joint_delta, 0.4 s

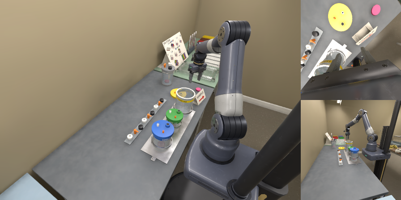R joints 56 36 78 0 65 -23, 328 -405 1058, 0 0 -100, -55 -83 0, 63. Torso joints 582. Base. Camera 114 561 1636, 39 -67 -63, -86 -52 2

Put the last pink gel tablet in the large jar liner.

R560668307503523470494 B500500500
